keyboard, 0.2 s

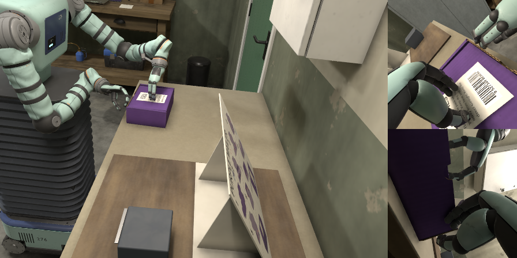R -222 605 1102, 42 61 -68, 78 -62 -7, 20, tips 12 22 104, 18 55 105, 3 56 105. L -109 572 1161, 1 100 -1, 7 0 100, 35, tips 12 -16 104, 17 -63 105, 3 -64 106. Base. Camera 657, 5 53 85, 99 -10 0

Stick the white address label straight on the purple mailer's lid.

L> a15 w1 thumb 2 0 0
